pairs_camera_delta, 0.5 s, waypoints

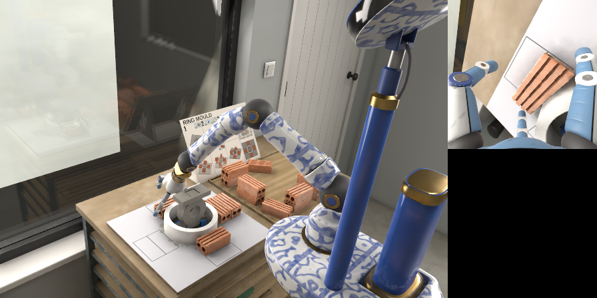R -227 191 1582, -40 58 70, 56 77 -31, 142, tips 0 -54 147, 82 47 141, -82 46 141. Base. Camera 984, 7 -88 -46

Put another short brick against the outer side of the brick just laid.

position x=+11 y=-38 z=-10 rotation rx=+0.0 ry=+0.5 rz=+0.2 thumb thumb_x=+0 thumb_y=+0 thumb_z=+0 index index_x=-1 index_y=+0 index_z=+0 middle middle_x=+1 middle_y=+0 middle_z=+0
